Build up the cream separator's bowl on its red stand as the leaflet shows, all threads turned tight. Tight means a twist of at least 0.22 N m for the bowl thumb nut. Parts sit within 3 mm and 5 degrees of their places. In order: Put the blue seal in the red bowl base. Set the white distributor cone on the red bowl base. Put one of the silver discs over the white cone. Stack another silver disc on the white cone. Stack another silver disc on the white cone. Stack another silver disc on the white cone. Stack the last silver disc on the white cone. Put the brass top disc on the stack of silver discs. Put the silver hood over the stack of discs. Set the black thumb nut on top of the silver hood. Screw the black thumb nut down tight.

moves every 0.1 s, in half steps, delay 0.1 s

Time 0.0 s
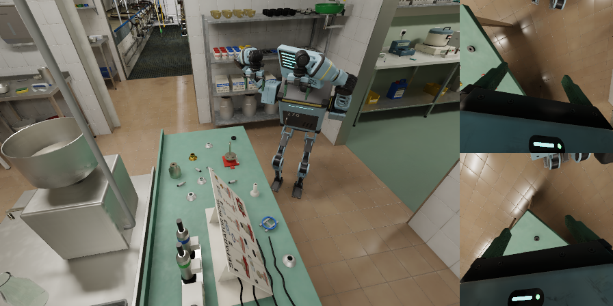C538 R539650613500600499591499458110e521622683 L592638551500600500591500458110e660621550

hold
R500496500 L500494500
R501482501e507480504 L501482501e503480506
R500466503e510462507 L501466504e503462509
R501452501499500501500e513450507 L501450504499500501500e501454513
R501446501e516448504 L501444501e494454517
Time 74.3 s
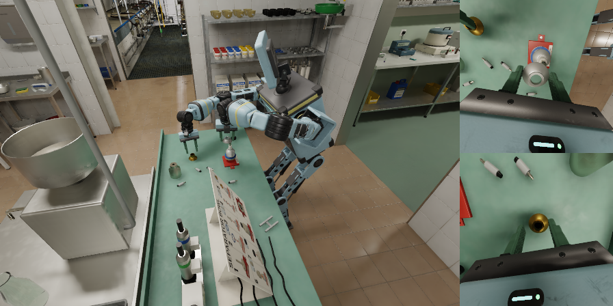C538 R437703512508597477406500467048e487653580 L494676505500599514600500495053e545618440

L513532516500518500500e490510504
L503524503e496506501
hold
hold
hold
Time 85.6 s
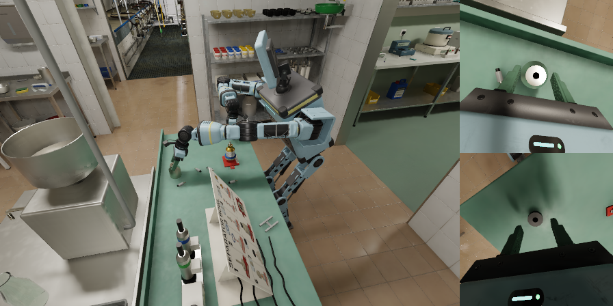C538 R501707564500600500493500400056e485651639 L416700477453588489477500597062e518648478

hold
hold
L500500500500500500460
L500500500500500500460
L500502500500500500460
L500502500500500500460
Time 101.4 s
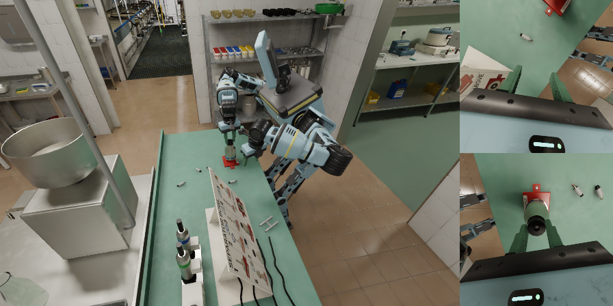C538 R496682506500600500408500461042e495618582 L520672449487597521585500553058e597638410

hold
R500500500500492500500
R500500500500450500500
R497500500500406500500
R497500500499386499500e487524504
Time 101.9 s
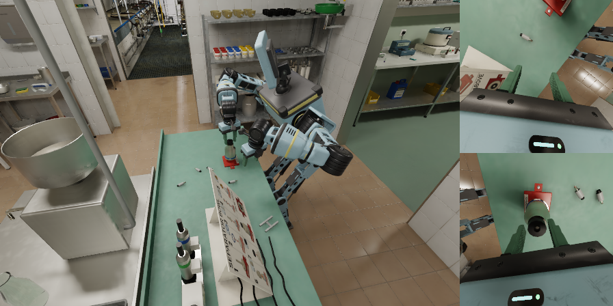C538 R496683506500600500427500431046e494621582 L520672449487597521585500553058e597638410

R500500500497382500500
R500498500499380501500
R500498500500380500500e492522497
R500500500500380500500
R501502499499380499500
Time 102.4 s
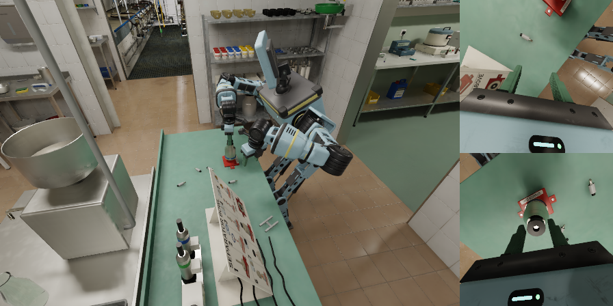C538 R495682506500600500517500401046e491627583 L520672449487597521585500553058e597638410

R500502500499380499500e493522496
R499500501499380501500
R500498500499380501500
R500500500500382500500e496518499
R500500500500380500500
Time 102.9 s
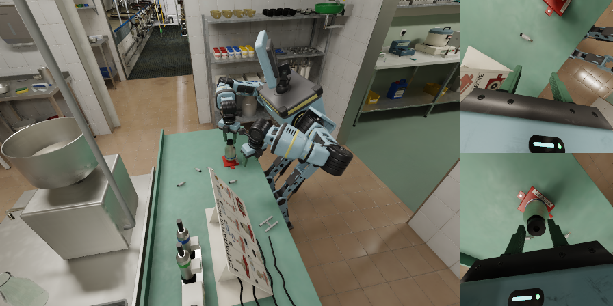C538 R496682506500600500598500482046e489633582 L520672449487597521585500553058e597638410

R500500500499380501500e496516499
R501500499497380500500
R500500500500380500500e499512496
R500502500500382500500
R500500500499382501500
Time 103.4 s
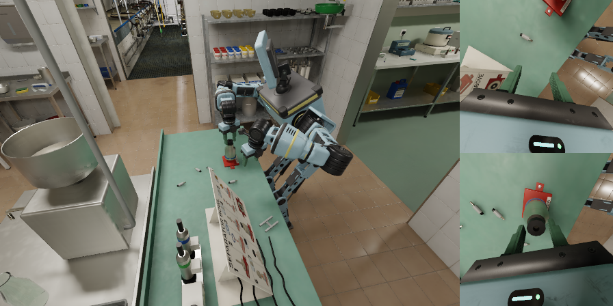C538 R496682506500600500568500573046e488637582 L520672449487597521585500553058e597637410

R500502500500380500500e499510499
R500498500500380500500
R500498500500380500500
R500498500497380500500e499508499
R500502500497380500500
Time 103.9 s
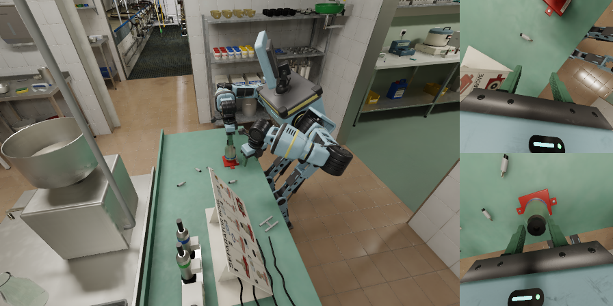C538 R496682506500600500465500594046e488640581 L520672448487597521585500553058e597638410

R500500500497380500500
R500502500500380500500e499510501
R500500500500388500460
R500500500500428500460
R500500500500474500460
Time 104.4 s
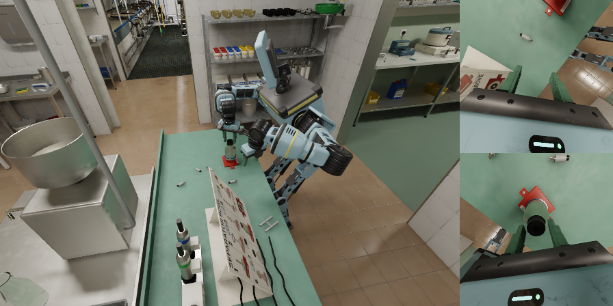C538 R496682506500600500401500517036e488643581 L520672448487597521585500553058e597638410

R500500500500496500490
R500500500500508500490
R500500500500550500490
R500500500500594500500e500492503
R500500500500616500500
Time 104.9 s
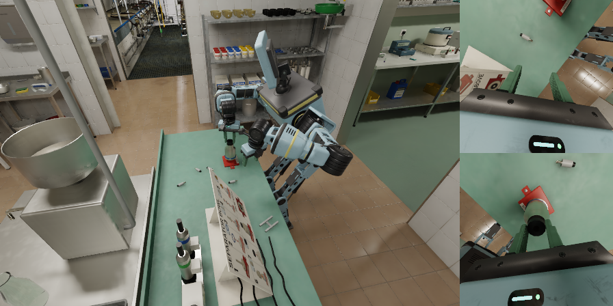C538 R496682506500600500407500536035e488642581 L520672449487597521585500553058e597638410

R500500500501620501500e501486504
R500500500503620500500
R500500500501620499500e501486504
R500500500503620500500
R500500500503620500500
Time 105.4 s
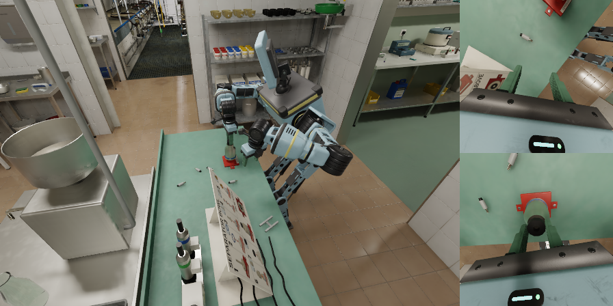C538 R496682506500600499489501599035e488639582 L520672449487597521585500553058e597638410

R500500500501620499500e503486497
R500500500501620499500
R500500500503620497500e503480497
R500500500503622497500
R500500500503622497500
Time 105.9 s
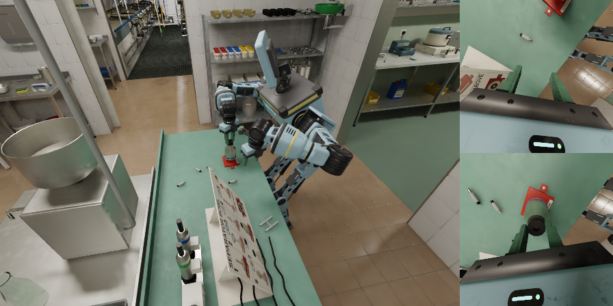C538 R496682506499600499584501554035e489635583 L520672449487597521585500553058e597638410

R500500500503620497500e504486501
R500500500503620497500
R501500499501620499500e506482500
R501500499500620497500
R500500500500620497500e506480500
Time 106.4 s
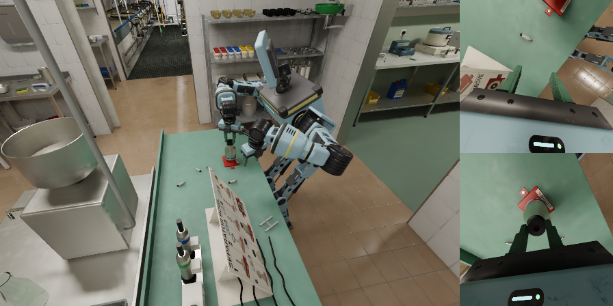C538 R496682506499600500586501449035e490631583 L520672449487597521585500553058e597637410

R500500500501620499500
R500500500501620499500e508476503
R500500500500620500500
R500500500500620500500
R500500500500620500500e510476499
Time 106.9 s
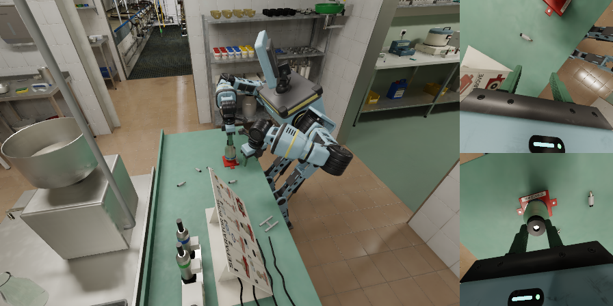C538 R496683506500600500482500402035e492625583 L520672449487597521585500553058e597638410

R500500500501620499500
R500500500501620499500e514472497
R500500500501612499500
R500500500501572499500
hold
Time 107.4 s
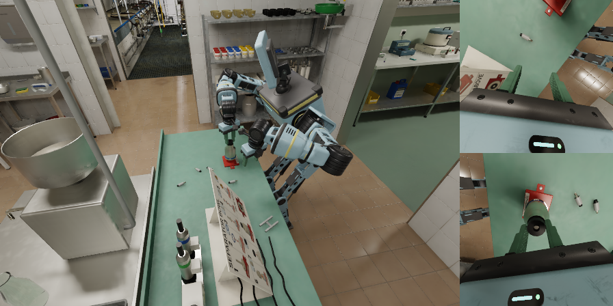C538 R496683506500600499410499456035e495619582 L520672449487597521585500553058e597638410

R500500500501504499500
hold
R500500500501500499511
hold
hold
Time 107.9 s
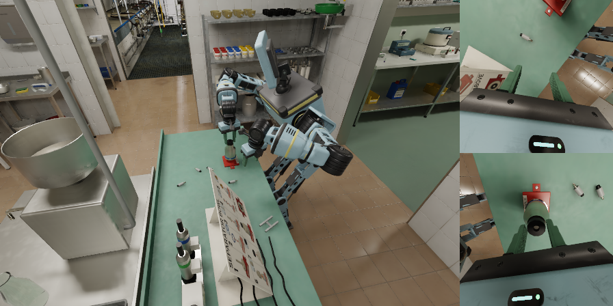C538 R496683506500600500408500461046e495619582 L520672449487597521585500553058e597638410

hold
R501500501500492500500
R500500500500450500500
R500500500500406500500e490520501
R500500500500386500500
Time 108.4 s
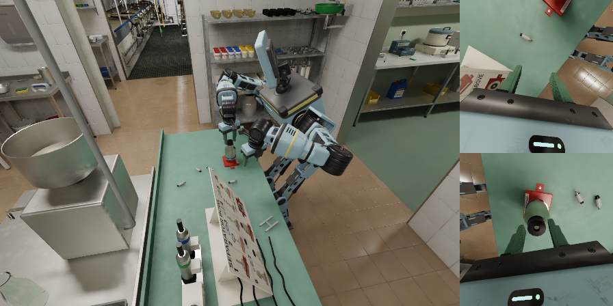C538 R496683506500600500427500432046e494621582 L520672449487597521585500553058e597638410

R500500500497380500500
R500500500497380500500e489524500
R500500500500380500500
R500500500500380500500e493520501
R500502500500380500500
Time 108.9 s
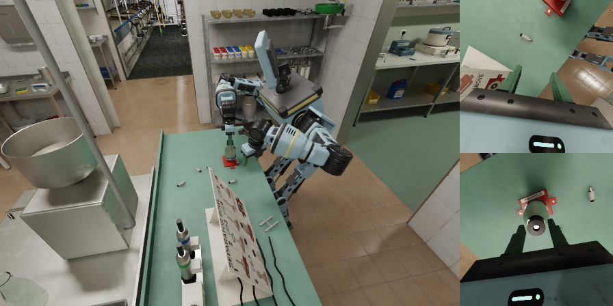C538 R496683506500600500528500404046e491628583 L520672449487597521585500553058e597638410

R500500500499380501500
R500500500499380501500e494518500
R500500500500380500500
R500500500500380500500e496516499
R500500500499380499500
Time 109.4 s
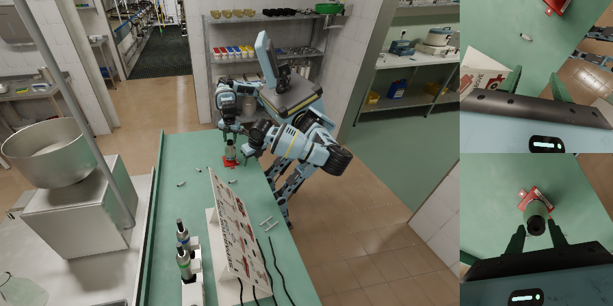C538 R496682506500600500600500493046e489633582 L520672448487597521585500553058e597638410

R500500500499380499500e496516499
R500502500500380500500
R500500500499380501500e497514500
R500498500499382501500
R500500500499380501500e499508499
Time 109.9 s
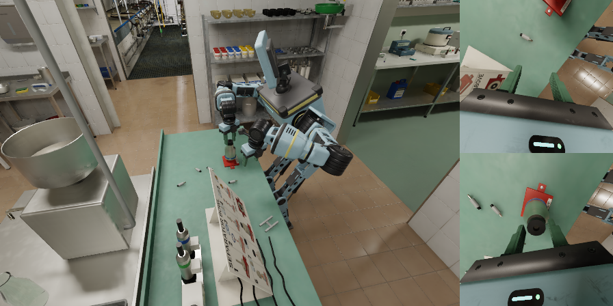C538 R496682506500600500560500580046e488638582 L520672448487597521585500553058e597638410

R500500500500380500500
R500500500500382500500
R500500500499380499500e499512496
R500500500497380500500
R500500500499380501500
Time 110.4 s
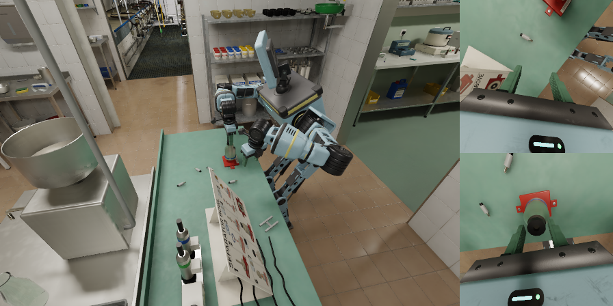C538 R496682506500600500446500584046e488641582 L520672449487597521585500553058e597638410

R500502500499380501500e499510499
R500500500500380500500
R500500500500388500460
R500500500500430500460
R500500500500474500464
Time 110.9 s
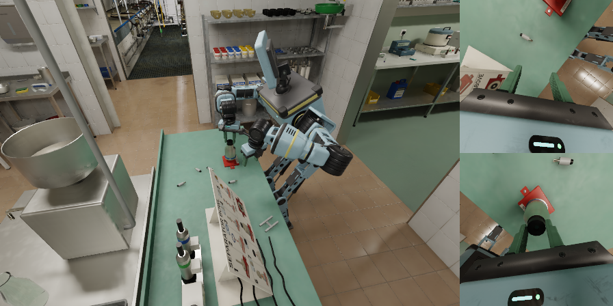C538 R496682506500600500401500513035e488643581 L520672449487597521585500553058e597638410

hold
R500500500500508500500e500492506
R500500500500550500500e500490506
R500500500500594500500
R500500500500614500500e500494503
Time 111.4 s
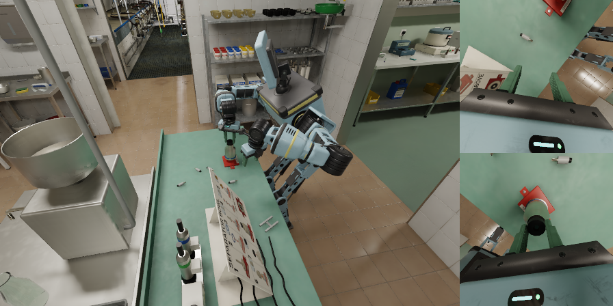C538 R496682506500600500411500546035e488642581 L520672449487597521585500553058e597638410

R500500500501618499500
R500500500501620499500e501486504
R500500500501620499500
R500500500501620499500
R500500500503620500500e503486500
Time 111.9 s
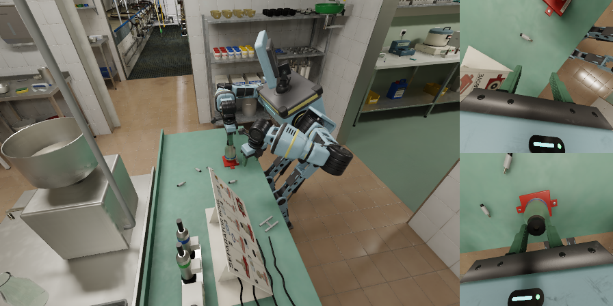C538 R496683506500600500511500599035e488640582 L520672449487597521585500553058e597638410

R500500500503622500500
R500500500503620500500
R500500500503620500500e504482499
R500500500501620499500
R500500500503620497500
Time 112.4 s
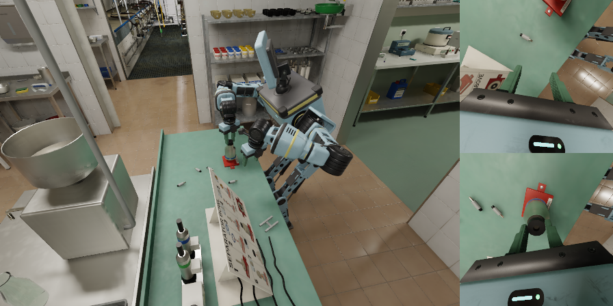C538 R496683506499600499594501534035e488636583 L520672449487597521585500553058e597638410

R500500500503620497500e506484500
R500500500503620497500
R500500500501622499500e506480500
R500500500500620497500
R500500500500620497500e506480500
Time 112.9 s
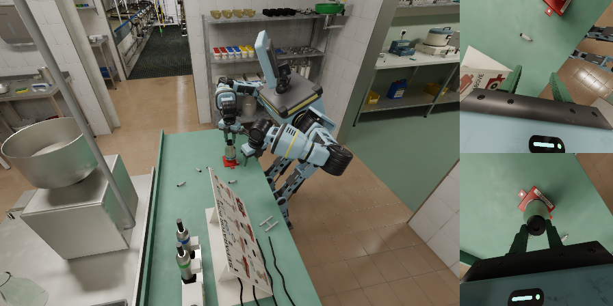C538 R496683506499600500573501431035e490631583 L520672449487597521585500553058e597637410

R500500500501620499500
R501500499501620499500
R501500499500620500500e507480501
R501500499500620500500
R500500500500620500500e510474501
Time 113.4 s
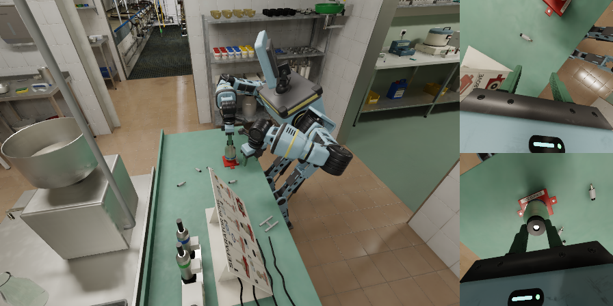C538 R496683506500600500471500404035e492626582 L520672449487597521585500553058e597638410

R500500500500620500500
R501500499501620499500e514470497
R501500499501612499500
R501500499501572499500
hold
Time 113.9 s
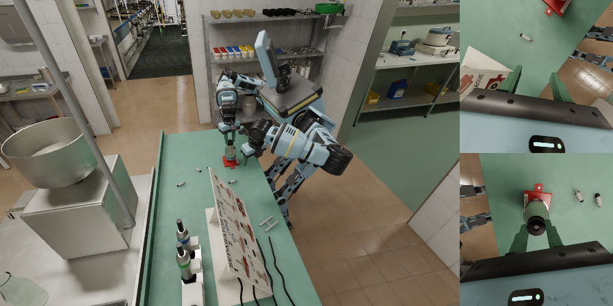C538 R496683506500600499408499461035e494619582 L520672449487597521585500553058e597637410

R501500499501504499500
hold
hold
R501500499501498499511
hold
R500500500
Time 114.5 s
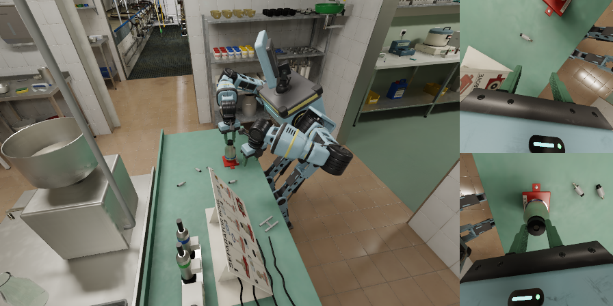C538 R496683506500600500408500461045e495619582 L520672449487597521585500553058e597638410

hold
R499500501500492500500
R500500500500452500500
R500500500500406500500e491518503
R500500500499386499500
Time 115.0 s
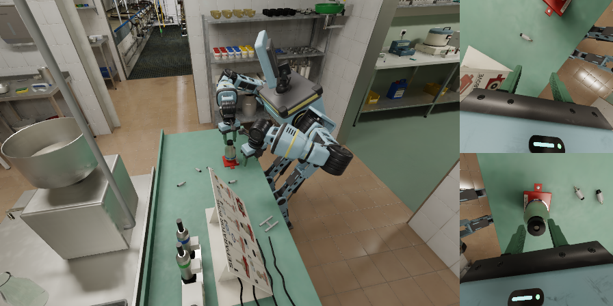C538 R496683506500600500420500440046e493622582 L520672449487597521585500553058e597638410

R499500501497380500500
R500500500499380501500e490522501
R500500500499382501500
R501500499500380500500
R500502500500380500500e494518500
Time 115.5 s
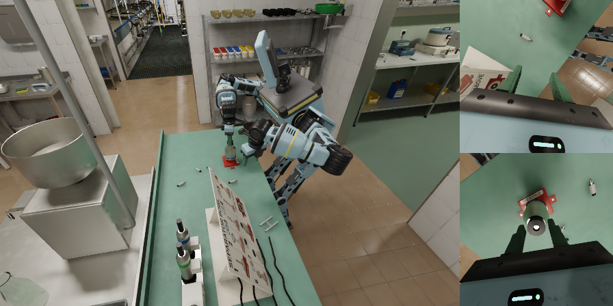C538 R496683506500600500528500404046e490629583 L520672449487597521585500553058e597637410

R500500500500380500500
R500498500500382500500
R500500500499380499500e494520497
R500502500499380499500
R499500501499380501500
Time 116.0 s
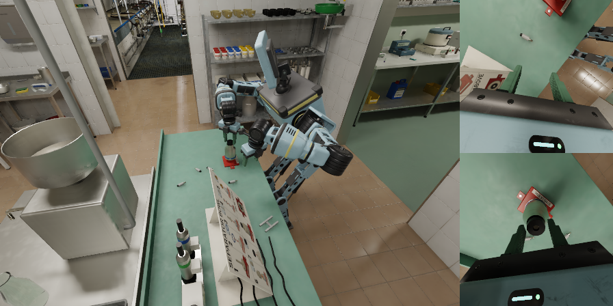C538 R496683506501600500596499472046e489634582 L520672449487597521585500553058e597637410

R500500500499380501500e496514501
R500500500499380501500
R500500500500382500500
R500500500500380500500e499510499
R500500500500380500500
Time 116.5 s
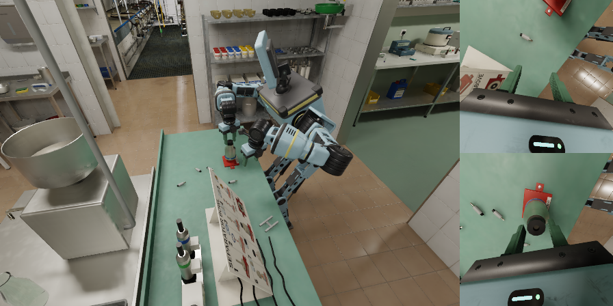C538 R496683506500600500560500580046e488638582 L520672449487597521585500553058e597638410

R500500500497380500500
R500500500497380500500e497512500
R500500500499382501500
R500500500500380500500
R500502500500380500500e500506497
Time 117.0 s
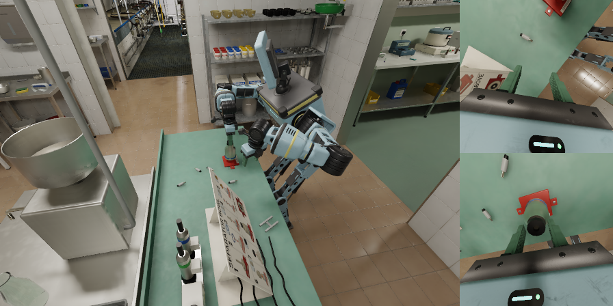C538 R496683506500600500465500594046e488642581 L520672449487597521585500553058e596638410

R499500499499380501500
R500500500499380501500
R501502501500388500460
R500500500500430500460
R500498500500474500460
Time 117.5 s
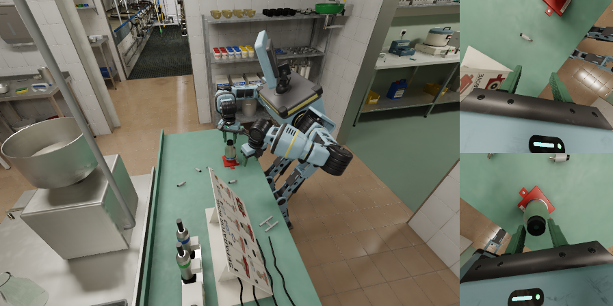C538 R496683506500600500401500517035e488644581 L520672449487597521585500553058e597638410

R500498500499496499490
R500500500500508500490
R500500500500550500490e501488499
R500500500501594499500
R499500499501616499500
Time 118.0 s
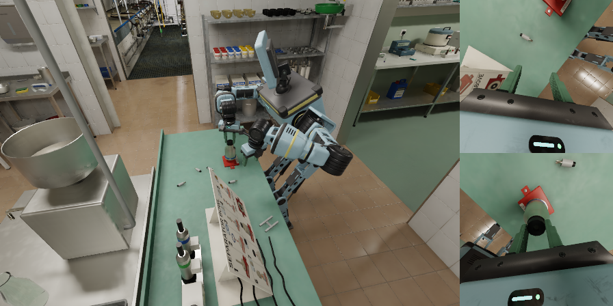C538 R496683506500600500407500536034e488643581 L520672449487597521585500553058e597637410

R499500499500620500500e501488499
R499500499500620500500
R500500500500620500500
R500500500501620499500e501488501
R500500500501620499500
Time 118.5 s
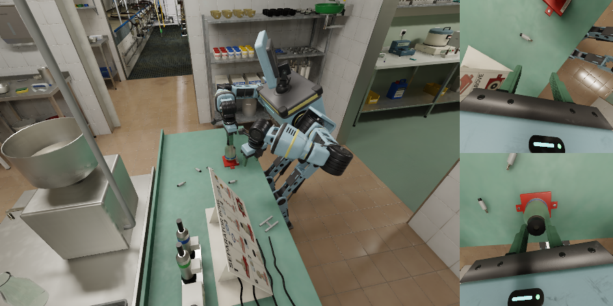C538 R496683506500600500490500599034e488640582 L520672448487597521585500553058e597638410

R500500500503620500500e504480499
R500500500503620500500
R500500500503620500500
R500500500503620500500e503488500
R500500500503620497500
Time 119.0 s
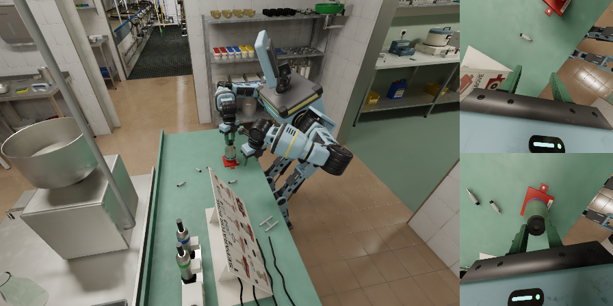C538 R496683506499600499590501544034e488637582 L520672449487597521585500553058e597638410

R500500500503620497500e504482499
R500498500501620499500
R500498500501620499500e506480500
R500498500501620499500
R500498500500620497500e506480500
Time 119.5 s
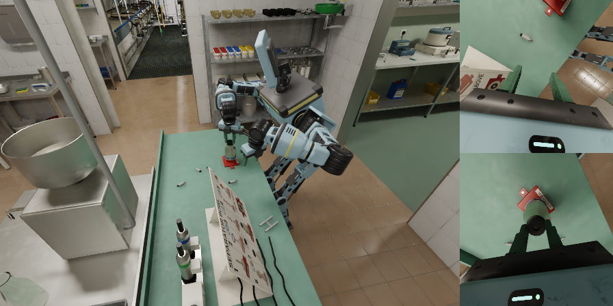C538 R496683506499600500586501449034e489632582 L520672449487597521585500553058e597637410

R500498500500620497500
R500498500500620500500
R501498499500620500500e508474503
R501498499500620500500
R501498499500620500500
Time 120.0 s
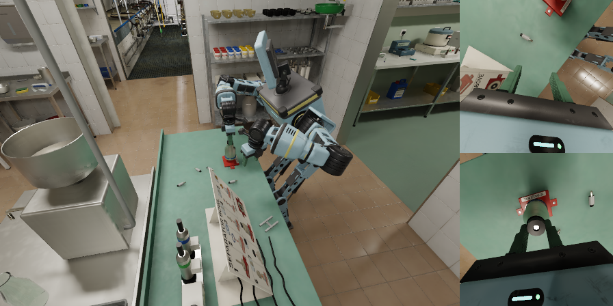C538 R496683506500600500492500400034e491626583 L520672449487597521585500553058e597638410

R501498499501618499500e511474500
R501500499501620499500
R501500499503612500500
R501498499503572500500
hold
